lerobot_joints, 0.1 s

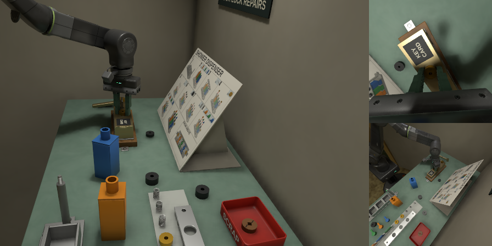R joints -34 46 63 0 71 150, 594 282 86, 0 0 -100, -90 44 0, 25. Torso joints 409. Camera 551 -613 498, 25 86 -45, 97 -24 8
{"j1.pos": -34.0, "j2.pos": 45.9, "j3.pos": 63.0, "j4.pos": 0.0, "j5.pos": 71.0, "j6.pos": 149.9, "grip.pos": 23, "t1.pos": 409.2}

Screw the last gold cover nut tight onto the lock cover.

{"j1.pos": -34.1, "j2.pos": 46.0, "j3.pos": 62.9, "j4.pos": 0.0, "j5.pos": 71.1, "j6.pos": 165.2, "grip.pos": 34, "t1.pos": 409.2}
